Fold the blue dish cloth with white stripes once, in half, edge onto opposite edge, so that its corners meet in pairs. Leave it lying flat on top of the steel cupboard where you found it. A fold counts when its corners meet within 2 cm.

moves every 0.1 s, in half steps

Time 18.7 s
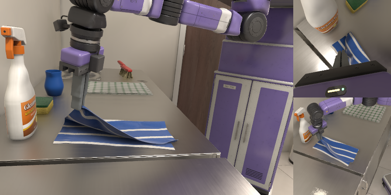C517 R457546387485598514527490596002e511477450

hold
R503496500
hold
hold
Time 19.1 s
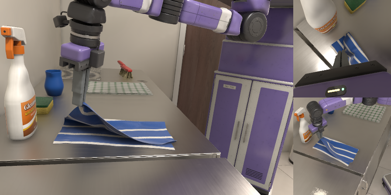C517 R457545387486598515527490596002e511477450

R493488498
R488482497
R493486498
hold
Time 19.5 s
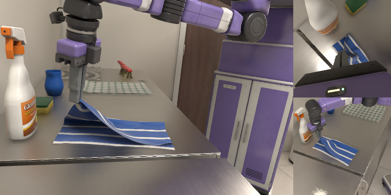C517 R455543387486598515527490596002e513476448

hold
R501496502
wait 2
R494516495
R486536488501500504500
